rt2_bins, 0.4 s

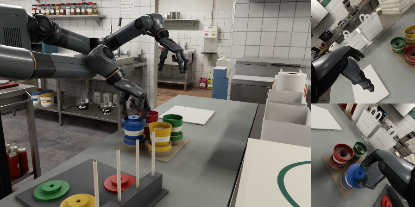R 573 103 117, 1 1 -100, 94 33 1, 35, tips 16 15 123, 25 68 125, 6 64 125, -14 43 57. L 607 406 243, -1 -1 -100, -98 17 0, 92, tips 17 8 123, 29 -101 125, 6 -101 125, -13 -40 66. Camera 923 -661 392, -33 91 -26, 94 34 1

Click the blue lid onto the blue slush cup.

0 128 129 145 128 128 128 152 126 110 130 129 138 130 128 136 131 128 128 128 128 128 128 128 128 128 10 128 128 128 128 128 128 128 128 128 128 128 128
